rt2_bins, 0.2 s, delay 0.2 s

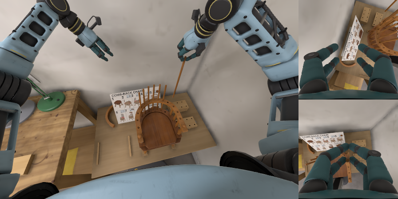R 518 -226 653, 48 -1 -88, -2 -100 0, 0, tips 19 -5 131, 19 8 131, -19 10 132, -19 -12 132. L 646 140 616, 17 -45 -88, -93 -37 0, 42, tips 18 29 131, 19 -29 131, -19 -29 131, -19 29 131. Base. Head -8 54. Camera 127 -11 897, 58 -8 -81, -14 -99 0

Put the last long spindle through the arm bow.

0 122 136 123 128 129 125 255 128 128 128 128 128 128 128 128 128 128 128 128 128 128 128 128 128 128 159 128 128 128 128 128 128 128 128 128 128 128 128 128 128 128 128 128
